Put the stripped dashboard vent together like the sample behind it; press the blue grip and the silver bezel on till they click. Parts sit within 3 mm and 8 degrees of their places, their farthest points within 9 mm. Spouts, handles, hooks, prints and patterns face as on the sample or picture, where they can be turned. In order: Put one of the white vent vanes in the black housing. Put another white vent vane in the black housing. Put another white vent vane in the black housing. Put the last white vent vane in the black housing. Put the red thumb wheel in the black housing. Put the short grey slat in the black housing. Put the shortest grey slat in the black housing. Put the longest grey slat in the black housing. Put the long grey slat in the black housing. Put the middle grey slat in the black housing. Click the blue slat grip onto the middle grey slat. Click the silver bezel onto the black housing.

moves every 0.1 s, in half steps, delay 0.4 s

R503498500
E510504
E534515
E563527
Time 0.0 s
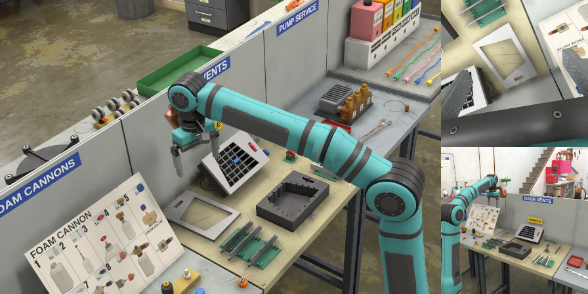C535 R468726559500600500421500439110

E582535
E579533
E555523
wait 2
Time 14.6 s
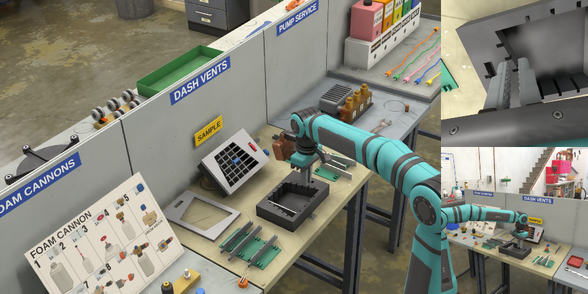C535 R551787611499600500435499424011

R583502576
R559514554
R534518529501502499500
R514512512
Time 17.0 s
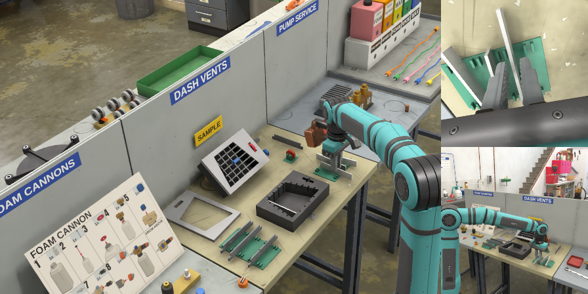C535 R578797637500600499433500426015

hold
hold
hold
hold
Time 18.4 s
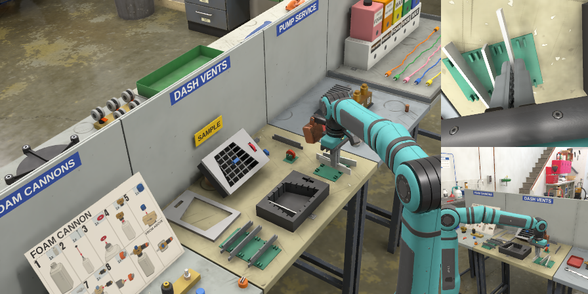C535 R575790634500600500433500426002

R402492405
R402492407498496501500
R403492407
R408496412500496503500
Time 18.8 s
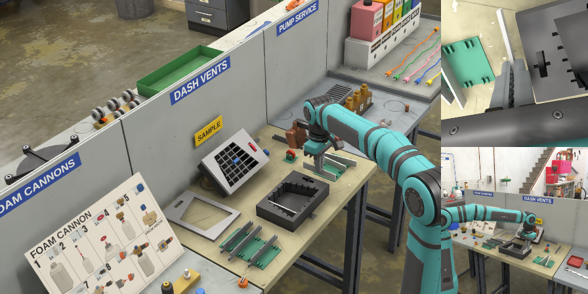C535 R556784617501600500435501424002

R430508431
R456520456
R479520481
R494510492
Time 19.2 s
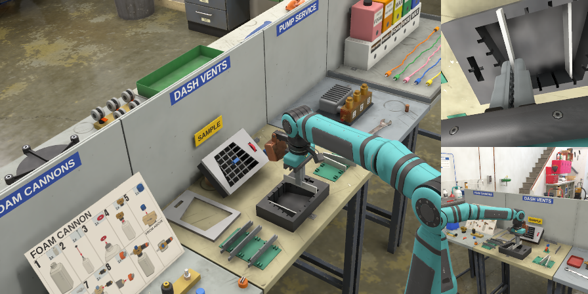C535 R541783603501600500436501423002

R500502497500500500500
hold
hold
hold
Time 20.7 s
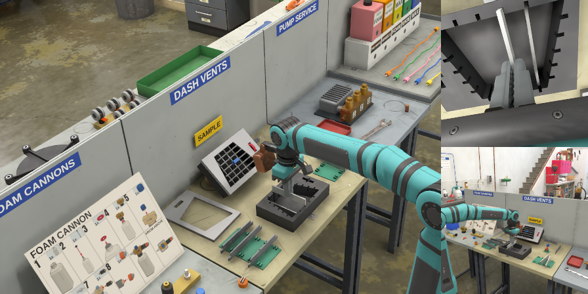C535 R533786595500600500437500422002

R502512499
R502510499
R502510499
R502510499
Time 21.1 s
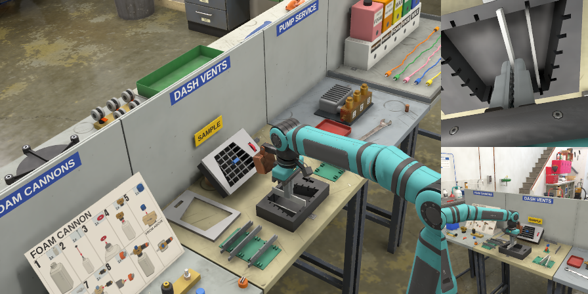C535 R533788595500600500437500422002

R502512499
R502512499
R502512499
R502512499
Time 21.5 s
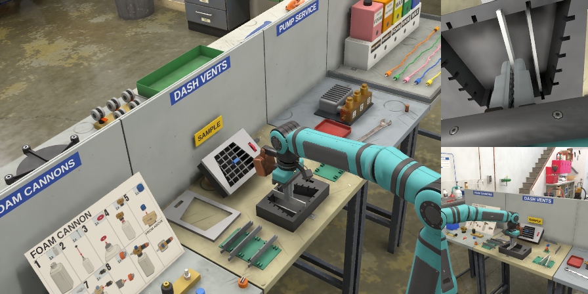C535 R533791595500600500437500422002

R502512499
R502512499
R502510499
R502510499
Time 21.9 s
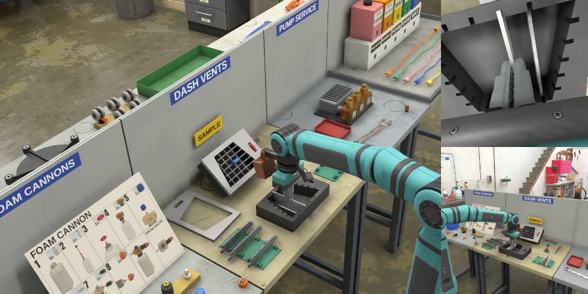C535 R533793595500600500437500422002

R502512499
R502512499
hold
hold
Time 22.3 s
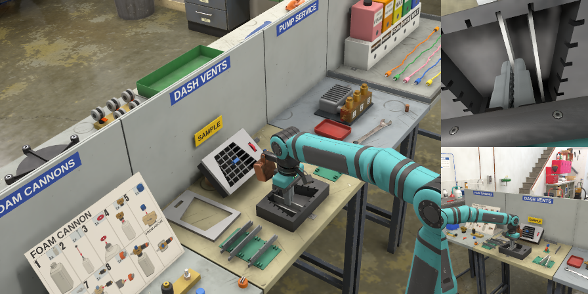C535 R533796595500600500437500422002

R502498499
hold
hold
hold
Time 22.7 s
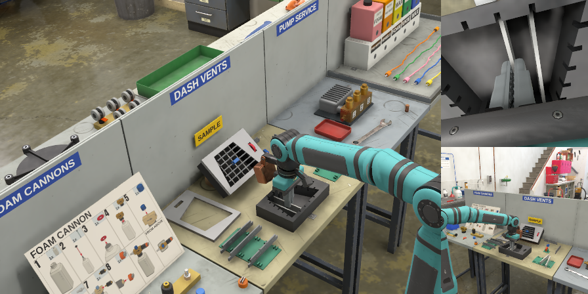C535 R533798595500600500437500422002

hold
hold
R500498500499500498510
R500498500499500498509
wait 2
R500490497
R500470497
R507450505
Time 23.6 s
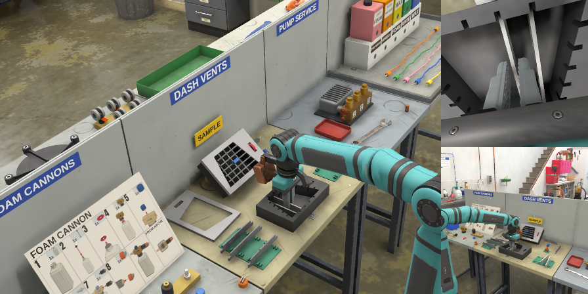C535 R533798595501600499437500422011

R519440521
R538448544501502502500
R557466570500504500500
R573484590500506500500
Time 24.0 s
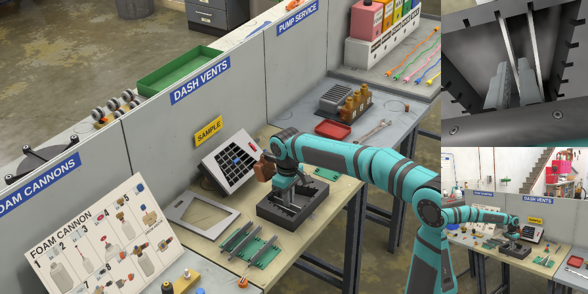C535 R533795595501600499437500422011

R581492602500506500500
R583496602502506499500
R583494603502506499500
R582496603502506499500
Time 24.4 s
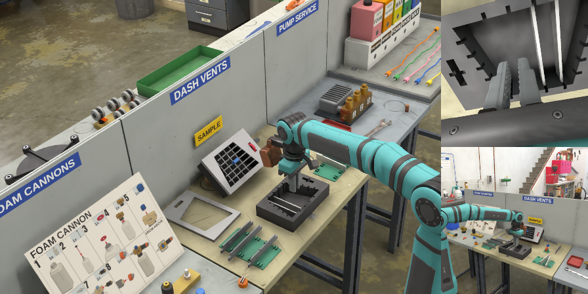C535 R542787607500600499436499423011

R583494603
R583496603501504499500
R582496601501506499500
R573500590
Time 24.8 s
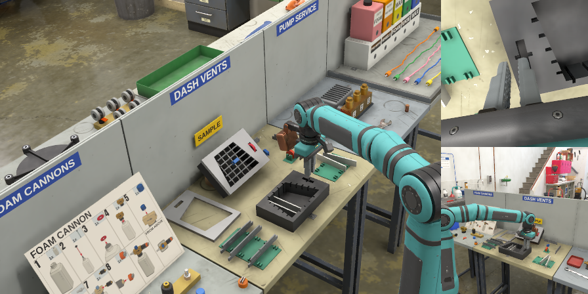C535 R555786623500600499433499426011

R555510566501504499500
R532516539
R514514517
hold
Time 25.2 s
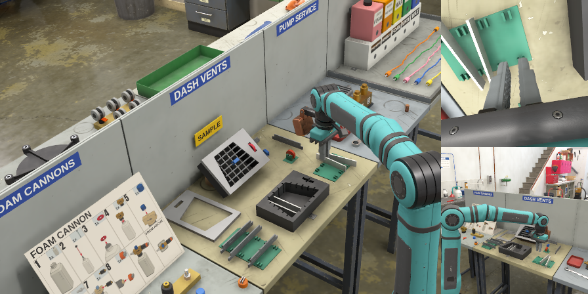C535 R571786644500600499430499428011

hold
hold
hold
hold
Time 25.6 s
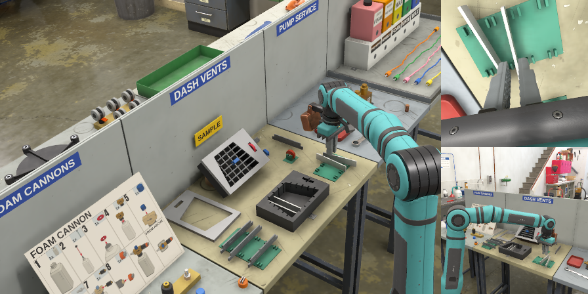C535 R575788649500600499430500429011

hold
R499496496
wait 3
R499512499501500501504
R499528499
R500538497
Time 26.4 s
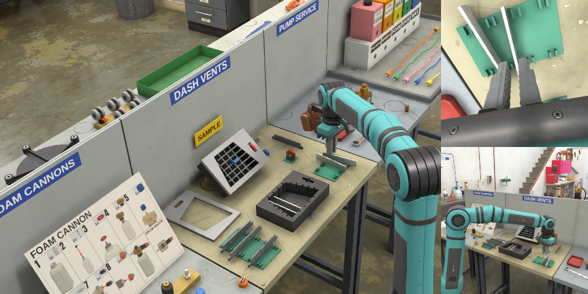C535 R575788649500600500430500429011

R500538497
R500532497
R499526496
R499514496
R500504497
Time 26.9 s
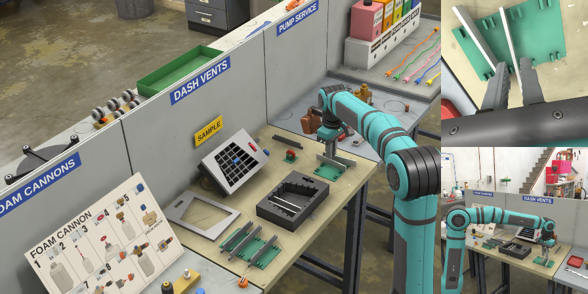C535 R575793649500600500430500429015

hold
hold
hold
R499496499500500500485
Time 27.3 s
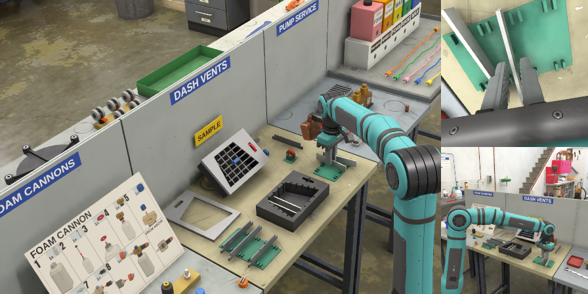C535 R575798649500600500430500429015

hold
hold
R500498497
hold
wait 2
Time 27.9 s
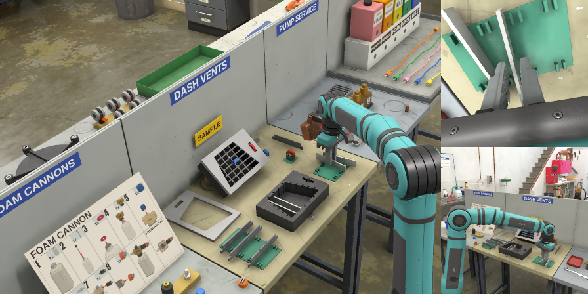C535 R575798649500600500430500429015

hold
R500494497
R500478497
R496456493
R482438476
R465432453500498500500
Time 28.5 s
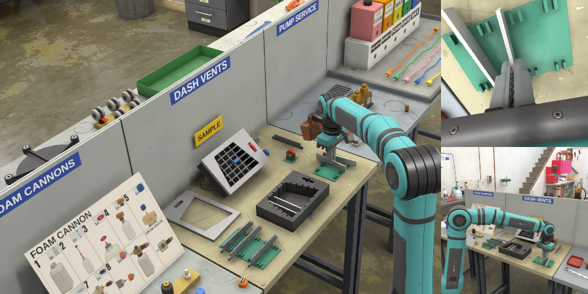C535 R575798649500600500430500429002

R447446429500496500500
R436466414500494500500
R430484407500494500500
R428490406500494500500
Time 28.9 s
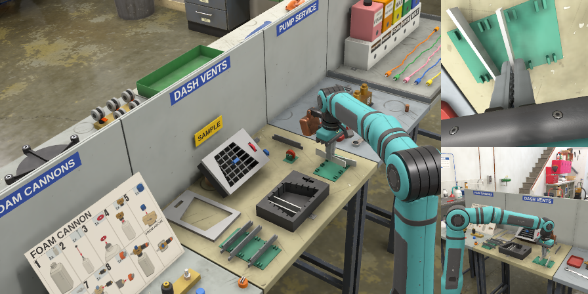C535 R572789646500600500430500428002

R429492405
R428492406499496501500
R429492405499494501500
R428492406499494501500
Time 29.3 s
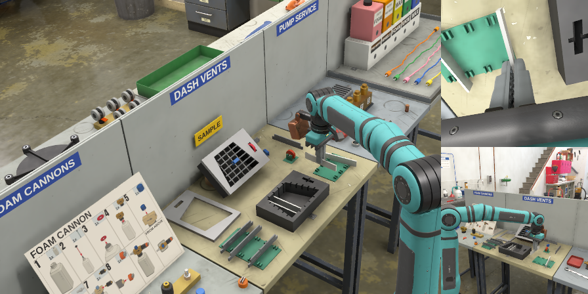C535 R562785632500600501432501426002

R429492406498494501500
R433494412498496501500
R452508433
R471520462500498503500
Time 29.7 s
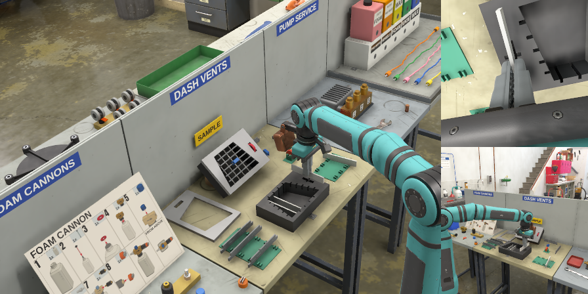C535 R549784616500600500435501424002

R489520483
hold
R502500499500500500500
hold
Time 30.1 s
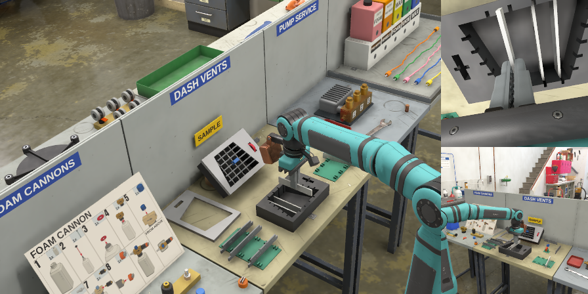C535 R538785601500600500437500422002

hold
hold
hold
hold
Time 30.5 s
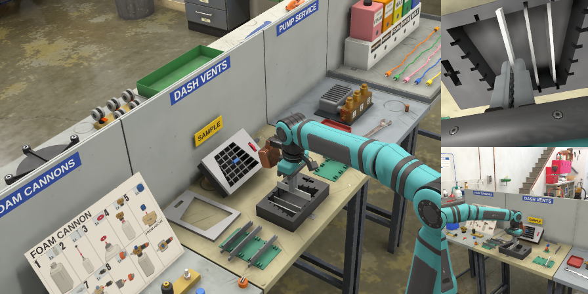C535 R537787600500600500437500422002

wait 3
R500500500
R500502500
R500508500
R502510499
R502512499
R502512499
R502512499
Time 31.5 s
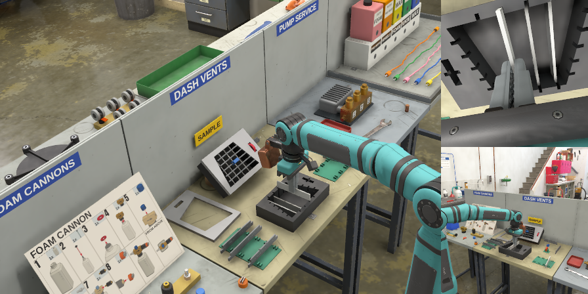C535 R537787601500600500437500422002

R502512499
R502510499
R502510499
R502510499
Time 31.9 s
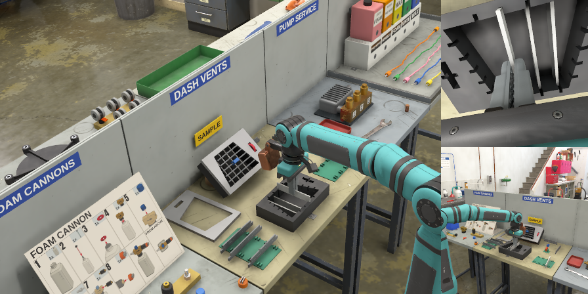C535 R537790601500600500437500422002

R502512499
R502512499
R500512497
R500512497
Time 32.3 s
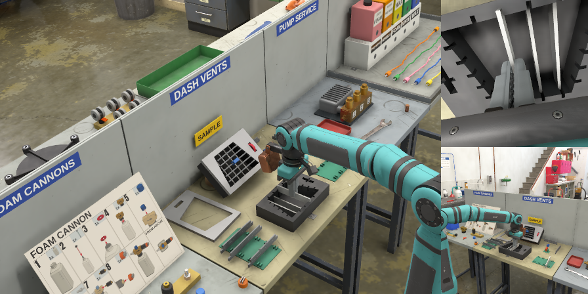C535 R537792601500600500437500422002

R502512499
R502512499
R502512499
R502512499
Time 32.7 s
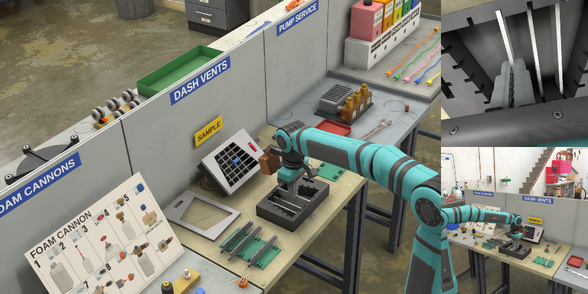C535 R537794601500600500437500422002

R500510500
hold
R502502499
hold
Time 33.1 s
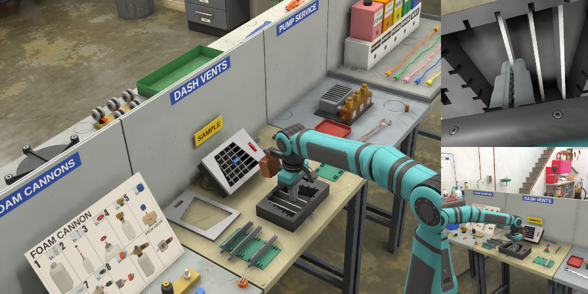C535 R537797601500600500437500422002

hold
hold
R502498499
hold
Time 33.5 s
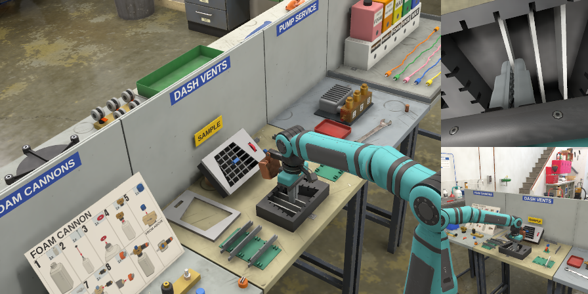C535 R537798601500600500437500422002

hold
hold
R502498499500500500510
R502498499500500500509
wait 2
R499490498
R499472498
R507452505
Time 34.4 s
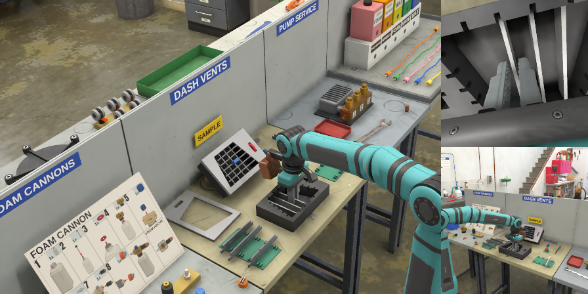C535 R537798601500600500437500422011

R521442519
R540448543500498500500
R561464569500494500500
R580482587500492500500
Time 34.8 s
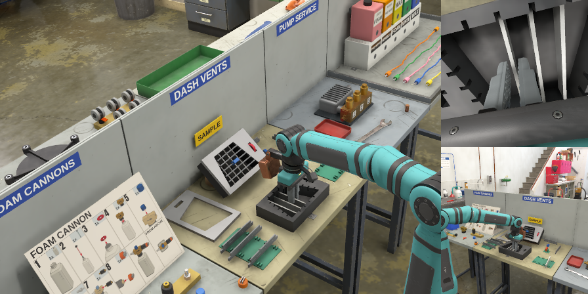C535 R537797601500600500437500422011

R589492598502492499500
R591494599502494499500
R591492599502494499500
R591494597502494499500
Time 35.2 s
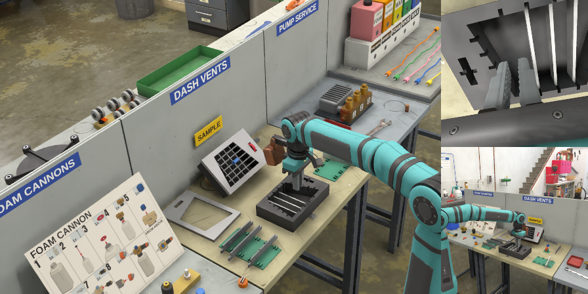C535 R543788607499600500438499421011

R590494598502492499500
R589494599500492497500
R589492599501492497500
R582498587
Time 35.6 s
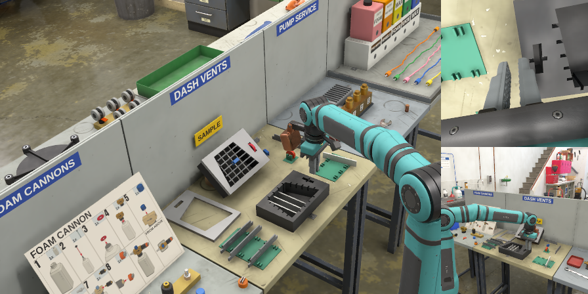C535 R559787625499600500442499419011

R560510564502496499500
R535518537
R514512515
hold
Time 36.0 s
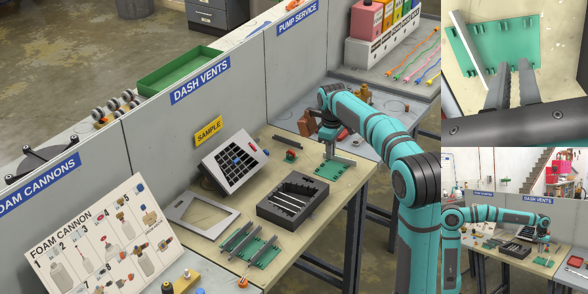C535 R577786646500600499446499416011

hold
hold
R499498498
hold
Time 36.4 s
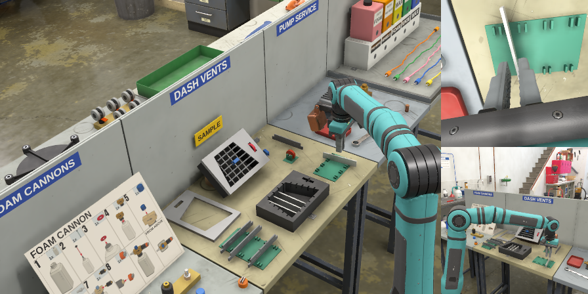C535 R584789653500600500447500415011

hold
R498498497
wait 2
R499496498
hold
R499502498500498500504
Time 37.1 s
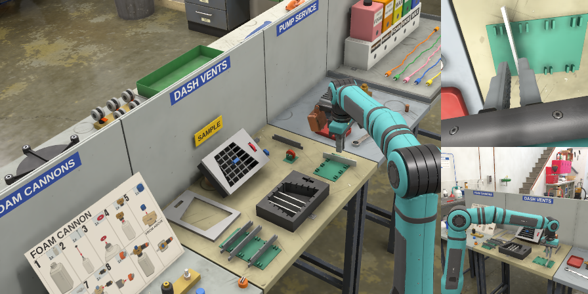C535 R584789653500600500447500415011

R499516498
R499530498
R499536498
R501536497
R500532496
